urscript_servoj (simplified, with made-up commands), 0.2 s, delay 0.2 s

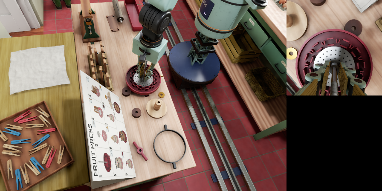R joints -34 52 103 0 24 -10, 673 439 66, 0 0 -100, 70 -71 0, 21. Torso joints 143. Camera 889 944 816, -21 -45 -87, -96 25 11
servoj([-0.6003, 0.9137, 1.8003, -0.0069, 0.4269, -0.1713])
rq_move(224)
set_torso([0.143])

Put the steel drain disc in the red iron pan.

rq_move(192)
